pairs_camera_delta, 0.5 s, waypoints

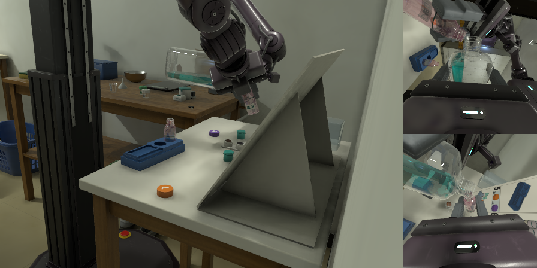R 111 -93 755, 35 38 86, 92 -29 -25, 26. L 38 -150 765, -61 21 -77, 10 -94 -34, 82. Base. Camera 289, 5 -95 -31

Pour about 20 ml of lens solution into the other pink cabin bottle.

R: grip=-26 | L: position x=-1 y=-2 z=-1 rotation rx=+0.8 ry=-0.5 rz=+1.8 grip=-10 | base forward=+0 left=+0 turn_left=+0.0
